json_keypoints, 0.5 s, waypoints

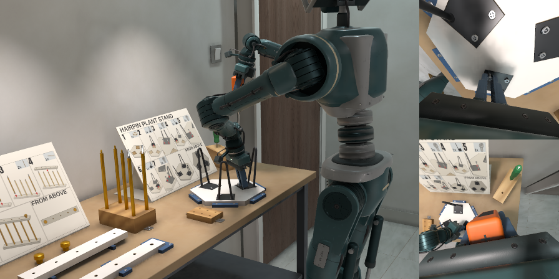R 544 -213 342, 30 7 -95, 27 -96 1, 42. L 407 -23 38, -11 -18 -98, 86 -50 0, 10. Base. Camera -539 1491 647, 57 -79 -24, -82 -58 -4
{"right": {"points": [507.9, -221.5, 456.4, 536.0, -183.0, 342.0, 552.5, -242.6, 342.7]}, "left": {"points": [419.8, -0.9, 155.1, 419.6, -30.1, 37.7, 394.1, -15.2, 37.8]}, "base": [0.0, 0.0, 0.000]}

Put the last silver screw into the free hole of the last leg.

{"right": {"points": [508.7, -221.6, 456.8, 538.0, -187.9, 342.4, 551.9, -238.0, 343.0]}, "left": {"points": [419.7, -0.9, 148.1, 415.6, -27.7, 30.8, 398.0, -17.4, 30.8]}, "base": [0.0, 0.1, 0.000]}
